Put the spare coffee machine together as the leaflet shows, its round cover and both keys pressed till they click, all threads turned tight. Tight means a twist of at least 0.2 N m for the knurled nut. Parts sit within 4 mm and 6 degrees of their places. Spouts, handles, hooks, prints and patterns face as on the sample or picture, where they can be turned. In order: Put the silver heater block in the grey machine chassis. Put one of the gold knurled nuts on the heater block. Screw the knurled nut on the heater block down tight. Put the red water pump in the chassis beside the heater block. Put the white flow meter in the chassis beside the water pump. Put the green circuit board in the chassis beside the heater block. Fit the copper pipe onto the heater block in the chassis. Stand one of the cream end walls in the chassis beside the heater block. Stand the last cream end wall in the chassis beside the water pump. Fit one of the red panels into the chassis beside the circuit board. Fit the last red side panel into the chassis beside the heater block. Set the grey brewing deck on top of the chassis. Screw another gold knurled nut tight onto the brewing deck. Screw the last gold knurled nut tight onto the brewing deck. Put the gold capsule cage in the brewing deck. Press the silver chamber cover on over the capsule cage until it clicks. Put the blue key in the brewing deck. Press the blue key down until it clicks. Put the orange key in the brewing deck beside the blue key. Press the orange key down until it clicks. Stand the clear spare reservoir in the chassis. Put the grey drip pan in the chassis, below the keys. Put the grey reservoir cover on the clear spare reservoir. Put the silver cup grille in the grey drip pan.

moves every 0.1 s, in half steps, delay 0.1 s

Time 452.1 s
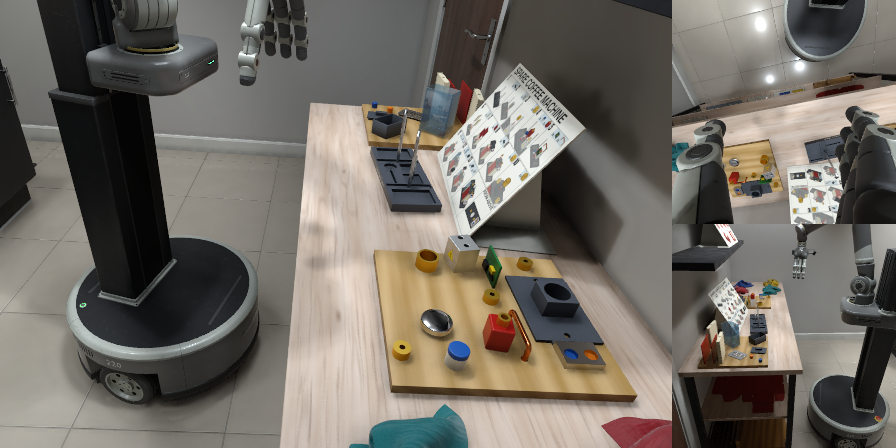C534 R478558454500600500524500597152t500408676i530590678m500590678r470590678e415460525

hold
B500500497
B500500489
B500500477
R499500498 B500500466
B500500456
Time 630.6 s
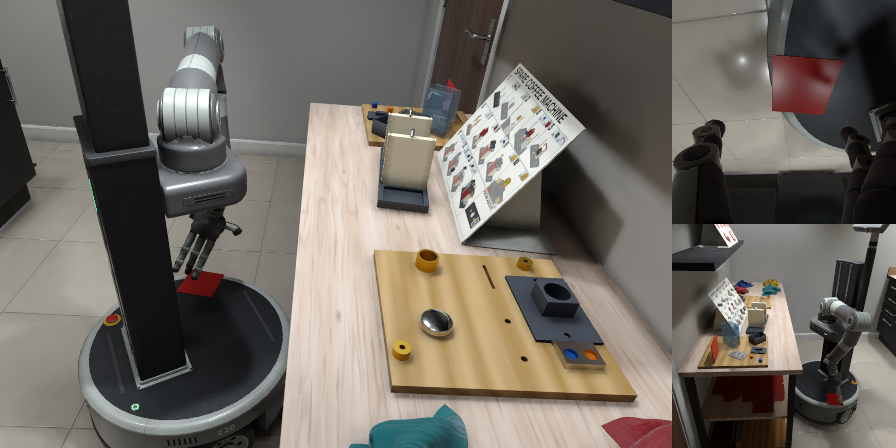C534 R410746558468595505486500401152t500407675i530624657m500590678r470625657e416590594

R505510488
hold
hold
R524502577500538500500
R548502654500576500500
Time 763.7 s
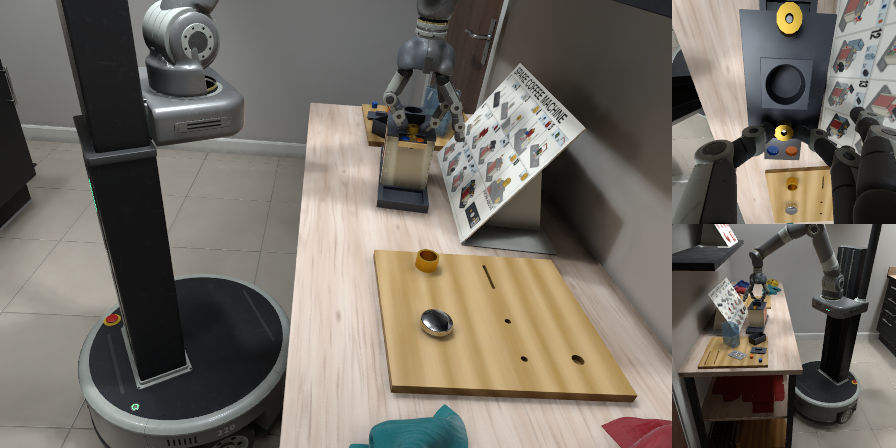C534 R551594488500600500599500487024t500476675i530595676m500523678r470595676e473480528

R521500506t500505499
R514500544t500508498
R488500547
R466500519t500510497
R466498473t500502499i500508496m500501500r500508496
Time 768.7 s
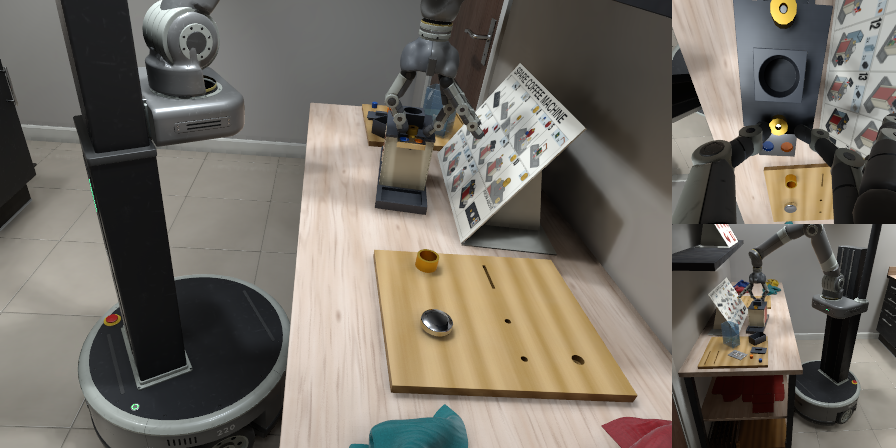C534 R553594485499600500599501487032t500469677i530624657m500524678r470623659e475481527

R488502547t500507498
R465500517t500508498
R466498473t500503499
R488498450t500501500
R517502459t500499501
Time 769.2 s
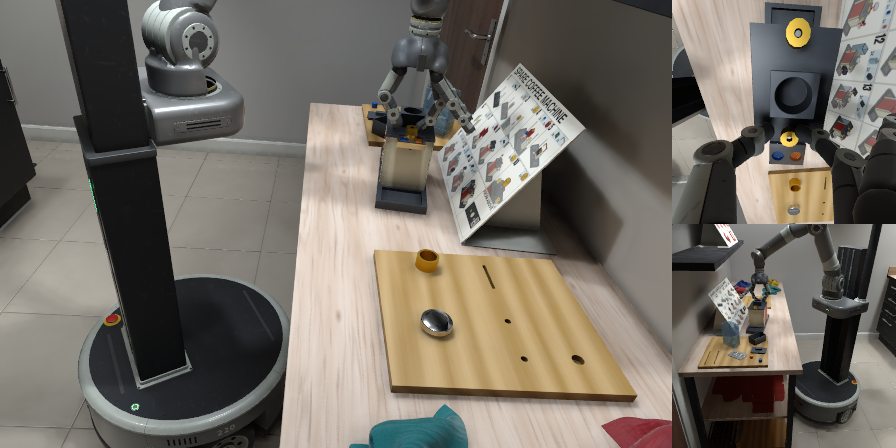C534 R549594489500600500599500488029t500475675i530624657m500527679r470623659e470479528

R537502484
R532500525
R516500552t500503499e497508527
R490502546t500507498
R466500516t500507498
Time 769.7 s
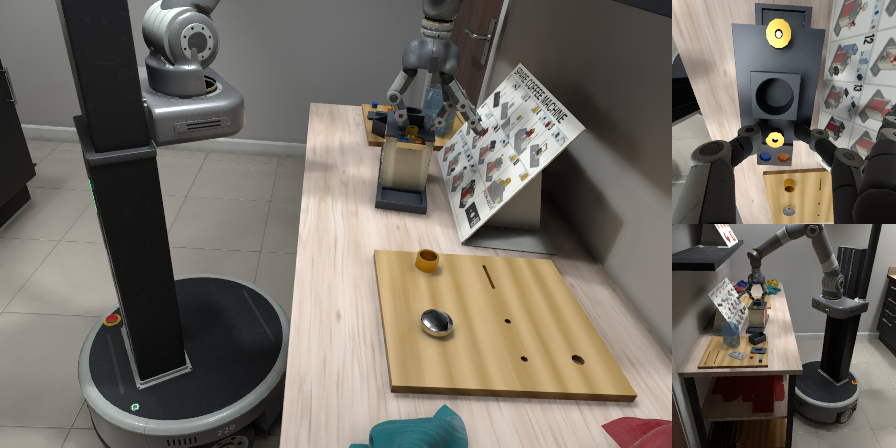C534 R554594492500600500599500487030t500471677i530624657m500524678r470623659e474481529

R466498473t500503499
R487498451t500501500
R517502462
R535502486t500499500
R534500524
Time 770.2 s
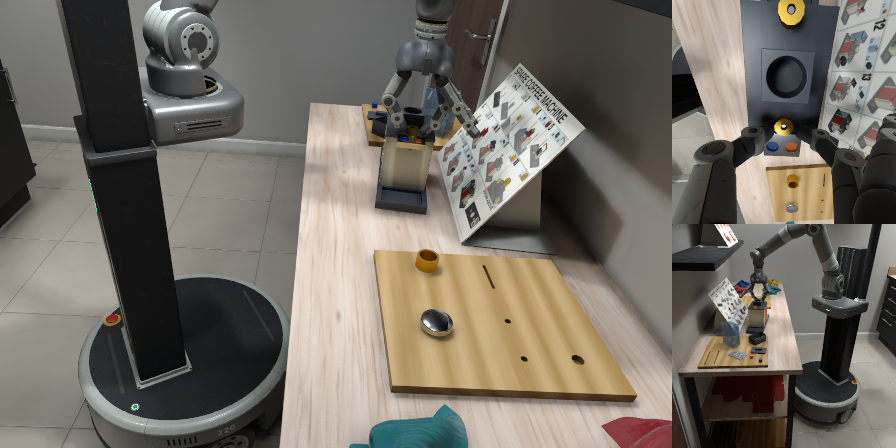C534 R551594485500600500599500487028t500474676i530624657m500525678r470623659e473480527

R518500551
R490502546t500507499
R463500516t500508499
R465498475t500503499
R485498452t500501500e504496486
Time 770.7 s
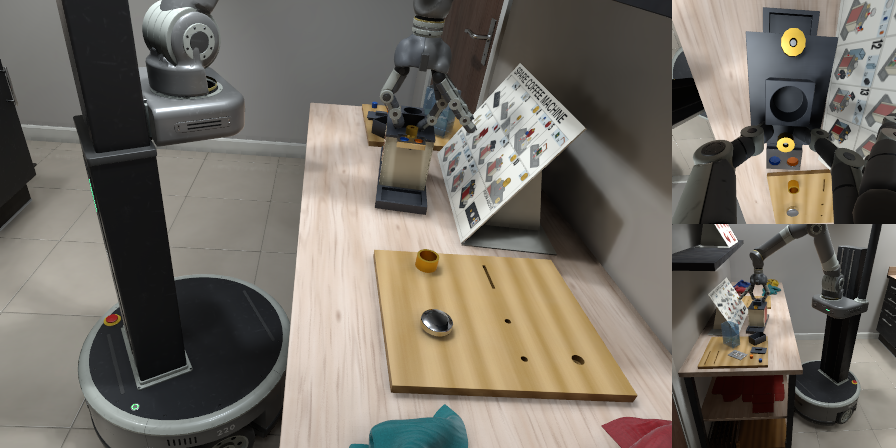C534 R549594492500600500599500487026t500474676i530624657m500524678r470623659e470479529

R508502472t500499500
R520502504
R516500513m500496499
Rm500499500
hold
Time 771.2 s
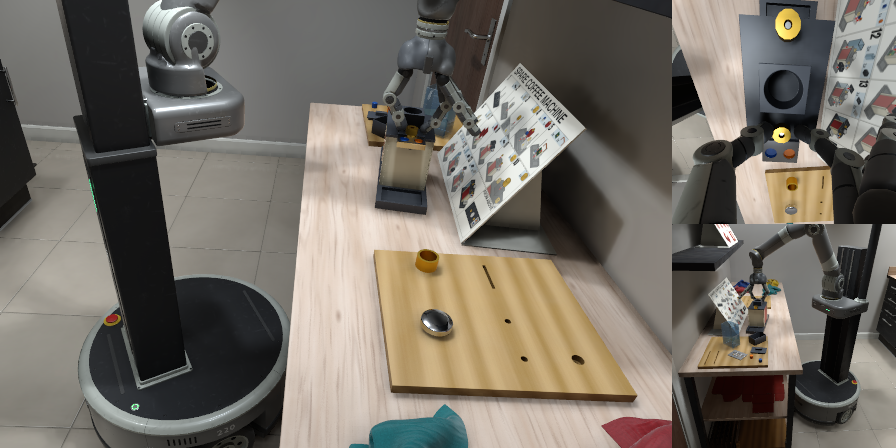C534 R551594488500600500599500487027t500473676i530624657m500523678r470623659e473480528

R500500500
Rt500501500
hold
Rt500502500
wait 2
R507500481
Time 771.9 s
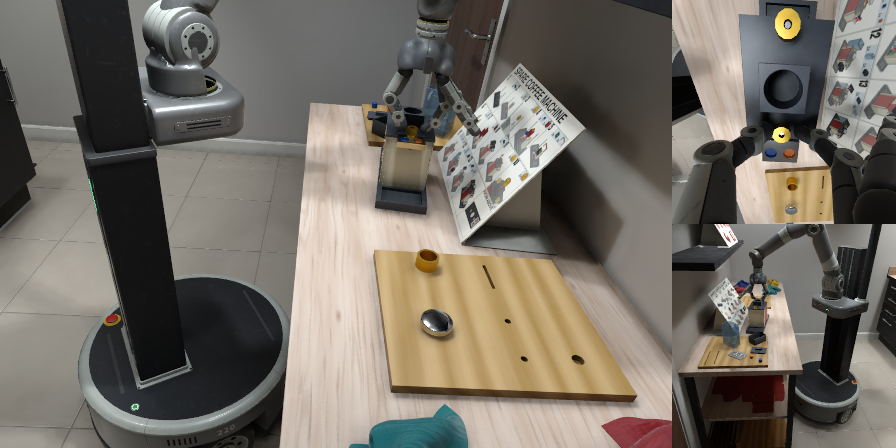C534 R551594488500600500599500487027t500473676i530624657m500524678r470623659e473480528

R514500470500502500500
R516500500t500503499
R511498538t500505498
R488500545t500508498
R466500519t500509498
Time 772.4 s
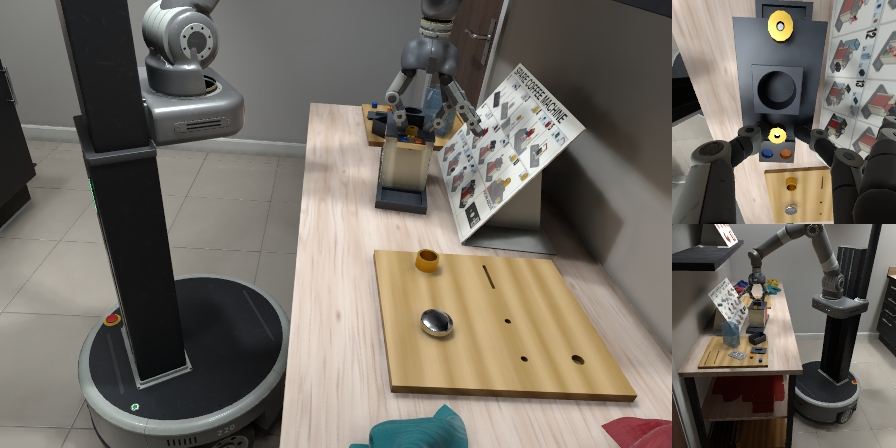C534 R553594490500600500599500486030t500471677i530624657m500524678r470623659e474481528

R466498476t500503499
R487498451t500499500
R516502457
R535502483m500493498e538524507
R534500521
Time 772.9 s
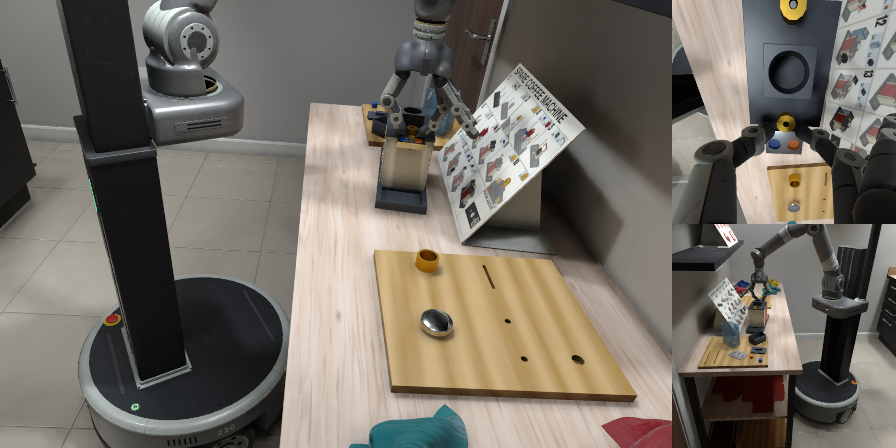C534 R550594484500600501599500487028t500473676i530624657m500523678r470623659e472479526

R521500548
R488500542t500506499
R465500517t500508499m500501501
R466498476t500503500
R487498451t500501500
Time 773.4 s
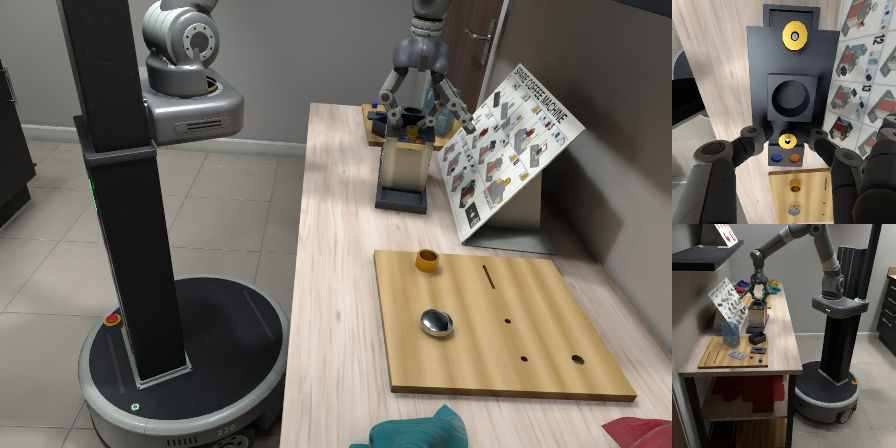C534 R548594491500600500599500487028t500474676i530624657m500525678r470623659e470479529

R515502456
R535502483m500493498
R534500521
R521500548
R490500543t500506498m500501500e477494520
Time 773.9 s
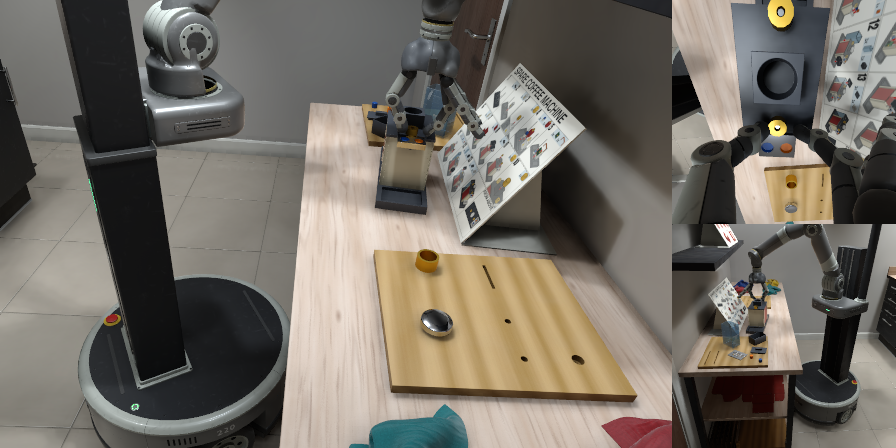C534 R553594487499600500599501486031t500468677i530624657m500523678r470623659e475481527

R465500517t500508498
R466500476t500503499
R487498451t500501500
R516502457t500499500m500495499
R535500483m500492498
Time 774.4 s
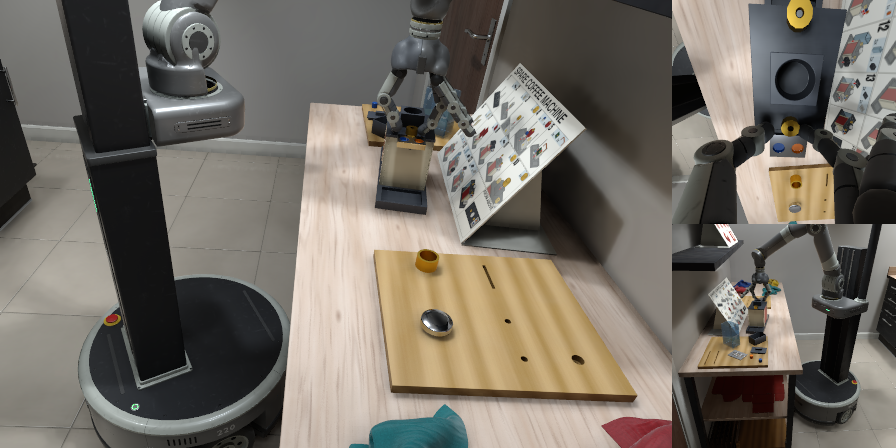C534 R548594485500600500599500487030t500475676i530624657m500528679r470623659e470478527

R534500521m500497499
R519500547t500504499
R488500545t500507499m500501501
R466500519t500508499m500501501
R468498475t500504499
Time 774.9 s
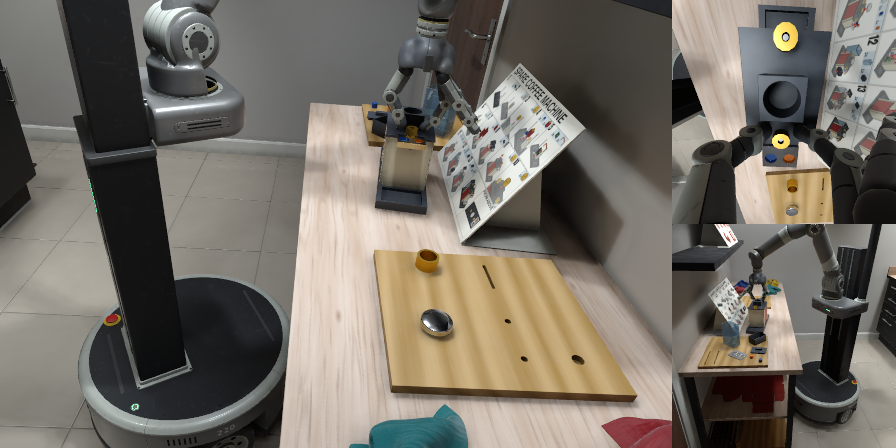C534 R551594491500600500599500487027t500473676i530624657m500523678r470623659e472480529

R488498450t500501500e505498485
R515502456t500499500e529512496
R535502486m500493498
R532500522
R519500547t500504499m500500499
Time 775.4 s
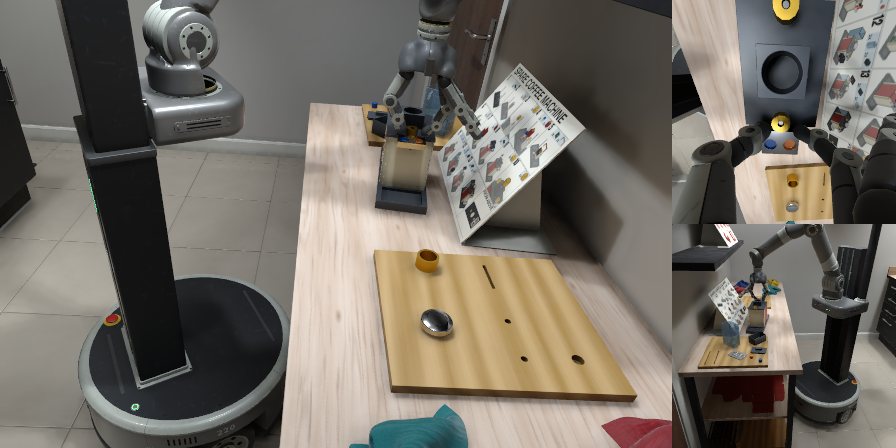C534 R552594485499600500599501486030t500470677i530624657m500523678r470623659e475481527

R490500543t500506498m500501500
R465500517t500508498
R466498476t500503499
R487498451t500501500
R516502454
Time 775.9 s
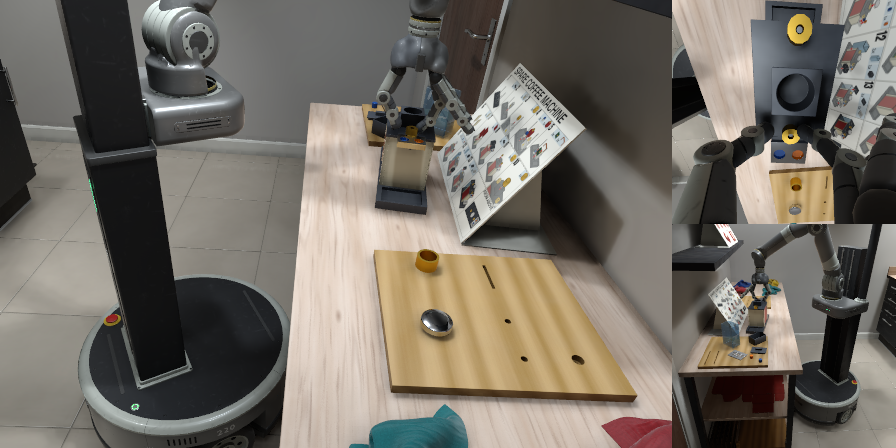C534 R548594488500600500599500487032t500475676i530624657m500530679r470623659e470478528

R537502481m500493498
R532500522
R518500548
R490500543t500507498e476494521
R468500517t500507498m500501500
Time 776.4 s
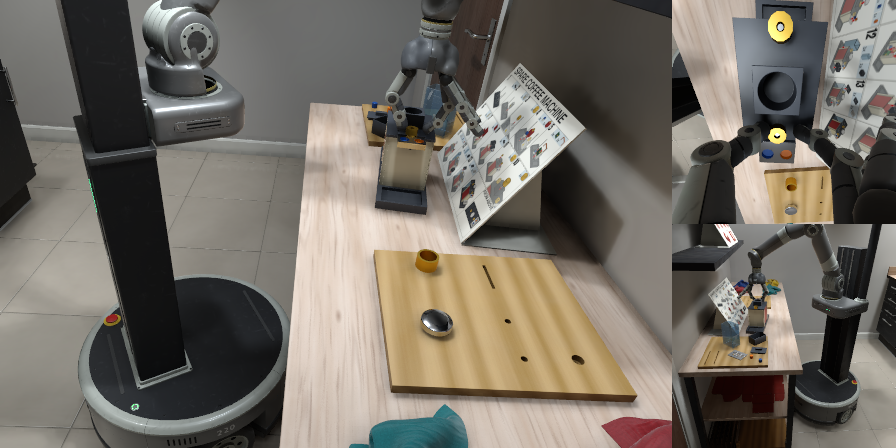C534 R553594490500600500599500486029t500470677i530624657m500523677r470623659e474481528

R466500476t500503499
R485498449t500501500
R515500456t500499500
R537502484m500493499
R534500521m500497500
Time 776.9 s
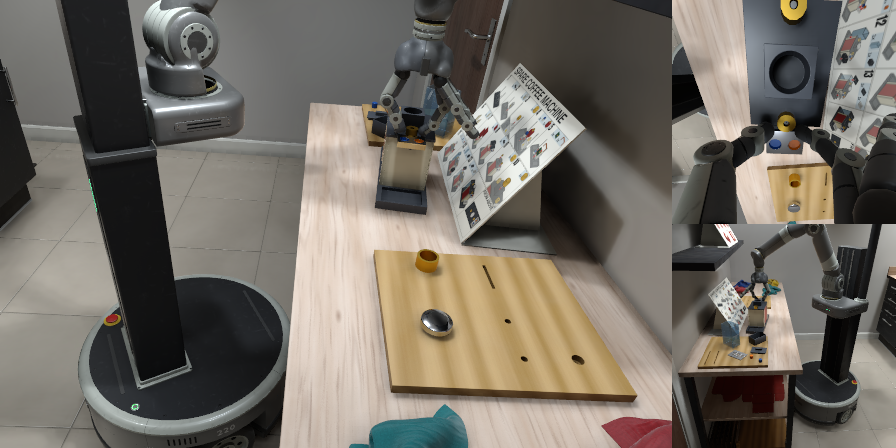C534 R550594484500600501599500487027t500473676i530624657m500523677r470623659e472479526

R519500547
R488500545t500507499m500501500
R466500519t500508499m500501500
R468498475t500504499
R487498451t500501500e505498485
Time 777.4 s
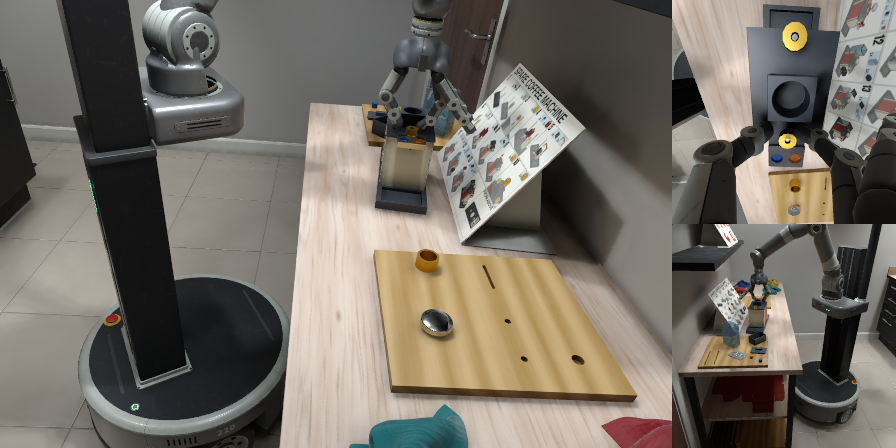C534 R548594491500600500599500486027t500474676i530624657m500525678r470623659e470479529

R515502456t500499500
R537502484m500493499
R534500521
R518500548t500504499
R488500545t500507499m500501500
